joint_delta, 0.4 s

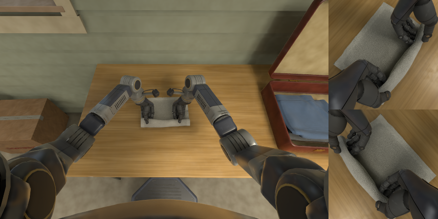R joints 4 36 -32 50 33 -84 0, 456 -65 837, -67 -1 -74, 68 39 -62, 18, tips 15 31 124, 21 63 125, 4 64 125, -12 63 122, -28 65 109. L joints 19 38 -57 56 46 -81 7, 448 90 839, -66 -2 -75, -70 36 62, 15, tips 15 -32 125, 21 -62 125, 4 -62 125, -12 -62 122, -28 -63 109. Torso joints 717. Base. Head 1 60. Camera 101 2 1561, 50 1 -87, 2 -100 0

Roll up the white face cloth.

R506489497523490508503505t500498500i500502500m500502499r500504500l500503500 L511492496521485509503507t500504500i500497500m500497500r500495500l500495500 B500500500 E500499
